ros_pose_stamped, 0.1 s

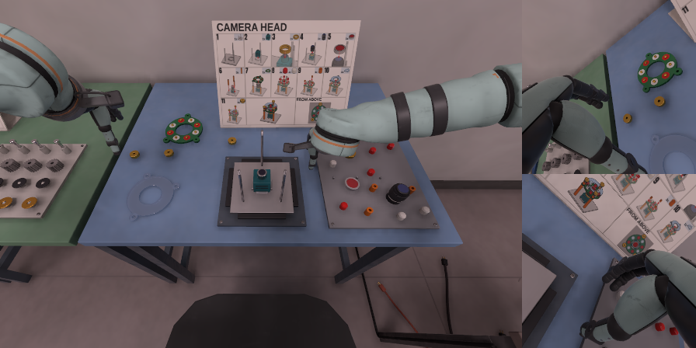R 493 -130 76, -1 -1 -100, 99 -15 -1, 51, tips 13 8 105, 20 72 105, 5 71 105. L 447 285 206, 0 0 -100, -94 -34 0, 81, tips 13 10 103, 18 -89 104, 3 -90 105. Base. Head 0 48. Camera 131 0 510, 58 0 -82, 0 -100 0
right_pose: {position: {x: 0.4934, y: -0.1304, z: 0.0764}, orientation: {x: -0.757, y: -0.653, z: 0.007, w: 0.002}}
right_gripper: {position: 0.0513}
right_thumb: {thumb_x: 0.0125, thumb_y: 0.0076, thumb_z: 0.1046}
right_index: {index_x: 0.0203, index_y: 0.0719, index_z: 0.1054}
right_middle: {middle_x: 0.0052, middle_y: 0.0713, middle_z: 0.1053}
left_pose: {position: {x: 0.4470, y: 0.2854, z: 0.2056}, orientation: {x: 0.820, y: -0.573, z: 0.000, w: 0.002}}
left_gripper: {position: 0.0806}
left_thumb: {thumb_x: 0.0127, thumb_y: 0.0103, thumb_z: 0.1033}
left_index: {index_x: 0.0178, index_y: -0.0890, index_z: 0.1043}
left_middle: {middle_x: 0.0034, middle_y: -0.0895, middle_z: 0.1052}
base: {forward: 0.0000, left: 0.0000, turn_left: 0.000}
head: {pan: -0.001, tilt: 0.839}

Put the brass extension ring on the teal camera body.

right_pose: {position: {x: 0.5094, y: -0.1770, z: 0.0676}, orientation: {x: -0.777, y: -0.630, z: 0.004, w: -0.001}}
right_gripper: {position: 0.0518}
right_thumb: {thumb_x: 0.0126, thumb_y: 0.0076, thumb_z: 0.1046}
right_index: {index_x: 0.0204, index_y: 0.0719, index_z: 0.1054}
right_middle: {middle_x: 0.0052, middle_y: 0.0709, middle_z: 0.1053}
left_pose: {position: {x: 0.4473, y: 0.2857, z: 0.2059}, orientation: {x: 0.820, y: -0.573, z: 0.000, w: 0.001}}
head: {pan: -0.002, tilt: 0.837}
